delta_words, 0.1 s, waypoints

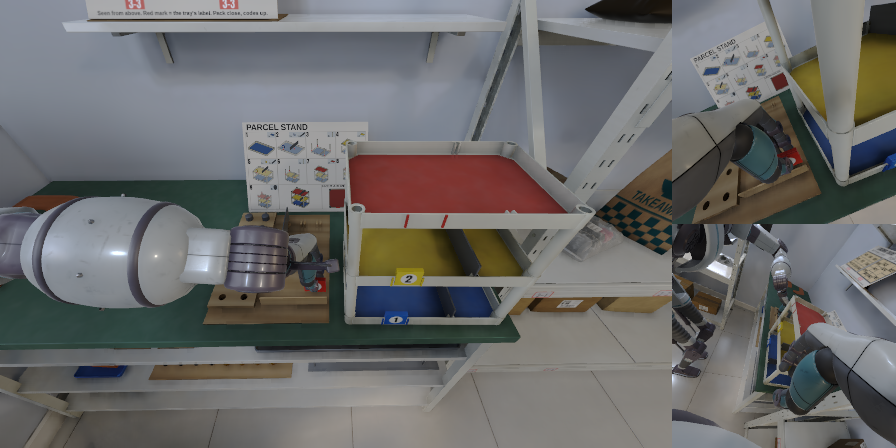R 523 191 196, 0 100 0, -95 0 33, 33, tips 21 31 153, 29 85 155, 6 85 154. L -51 490 355, 18 98 2, 2 1 -100, 5, tips 21 -44 153, 34 -68 155, 9 -69 154. Base. Head -1 42. Camera 593, 0 67 74, 100 0 0

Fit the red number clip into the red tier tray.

R right 0 open 1i500500499 L right 12 up 105 near 3 tipaway 0 close 5t503479493i498511496m499510495 B500500500 E501500
